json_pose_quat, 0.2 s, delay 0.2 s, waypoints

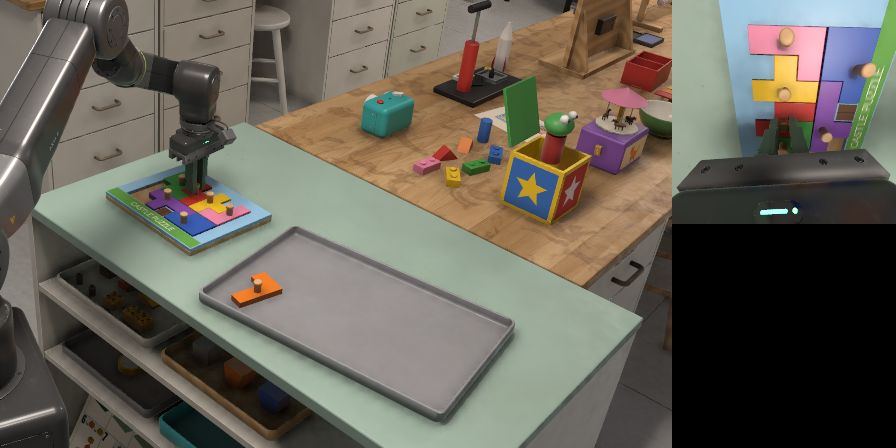R 591 458 44, 1 1 -100, -92 -39 -1, 14. Base. Camera -29 -978 919, 48 71 -52, 86 -50 11
{"arm": {"position": [0.591, 0.458, 0.044], "rotation": [0.005, -0.835, 0.550, 0.000], "gripper": 0.014}, "base": [0.000, 0.000, 0.000]}

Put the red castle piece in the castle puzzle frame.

{"arm": {"rotation": [0.004, -0.832, 0.555, 0.000], "gripper": 0.033}}
